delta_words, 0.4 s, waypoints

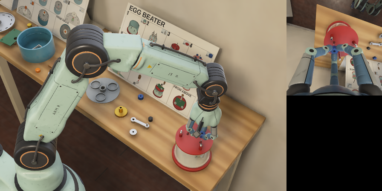R 187 1012 702, 1 100 0, -59 0 80, 13, tips 0 -14 146, 13 7 145, -13 8 145. Base. Camera 1170, 0 76 65, 100 0 0

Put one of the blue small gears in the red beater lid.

R right 1 down 30 near 1 tipnear 1 cw 2 close 13t500514493i483490489m516490490 B500500500
